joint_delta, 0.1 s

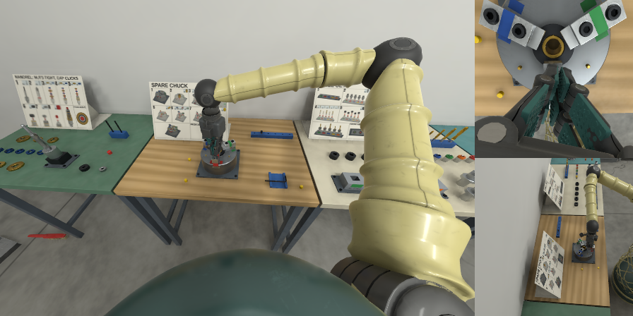R joints 117 37 70 117 -72 -78 112, 625 -61 989, 0 0 -100, -60 -80 0, 3. Torso joints 576. Base. Head -15 45. Camera 128 -21 1427, 68 -18 -71, -26 -97 0

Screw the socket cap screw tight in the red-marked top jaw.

R480505524500489484261515 T499 B500500500 E501500
